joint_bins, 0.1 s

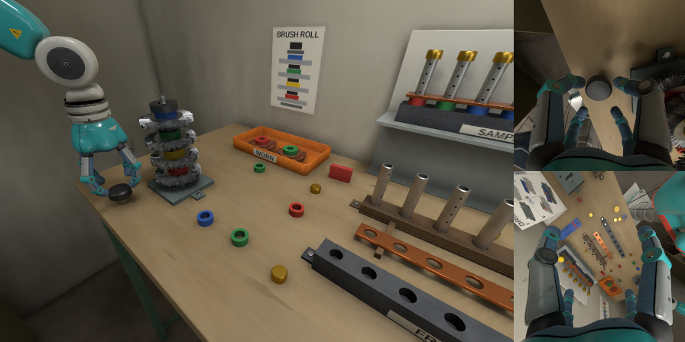R joints 131 73 -83 91 132 -115 -36, 354 -271 559, 0 0 -100, 0 100 0, 126, tips 0 -73 123, 72 0 123, 0 72 123, -72 0 123. L joints 78 87 -114 109 -90 47 53, 352 464 54, -1 -1 -100, 94 33 -2, 56, tips 0 35 123, 35 0 123, 0 -35 123, -34 0 123. Torso joints 537. Base. Head 28 31. Camera 155 42 304, 75 40 -52, 47 -88 0

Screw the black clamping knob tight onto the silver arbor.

128 128 128 128 128 128 128 255 128 128 128 128 128 128 128 128 128 128 128 128 125 125 128 126 127 125 129 97 128 126 128 126 128 128 128 130 128 130 128 128 128 128 128 128 128 128
